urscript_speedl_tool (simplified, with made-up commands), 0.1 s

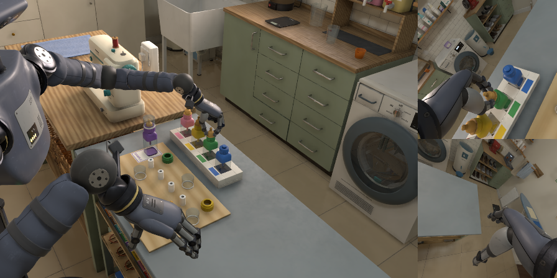R -65 608 514, 0 100 0, 100 0 6, 96, tips 15 -12 123, 21 106 124, 4 106 125, -13 107 122, -28 104 102. L 41 831 1241, 0 100 0, -100 0 -7, 17, tips 15 -29 124, 24 -60 126, 6 -61 125, -10 -43 56, -22 -42 51. Base. Camera 987, 2 57 82, 100 -4 0

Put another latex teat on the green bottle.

right: speedl(in_tool([0.000, 0.000, 0.000, 0.00, 0.00, 0.00]), a=5)
right: rq_move(0)
right: set_thumb([0.000, 0.000, 0.000])
right: set_index([0.000, 0.000, 0.000])
right: set_middle([0.000, 0.000, 0.000])
right: set_ring([0.000, 0.000, 0.000])
right: set_little([0.000, 0.000, 0.000])
left: speedl(in_tool([0.000, 0.000, 0.000, 0.00, 0.00, 0.00]), a=5)
left: rq_move(248)
left: set_thumb([0.000, 0.022, 0.000])
left: set_index([0.000, 0.000, 0.000])
left: set_middle([0.000, 0.000, 0.000])
left: set_ring([0.000, 0.000, 0.000])
left: set_little([0.000, 0.000, 0.000])
set_base([0.000, 0.000, 0.00])
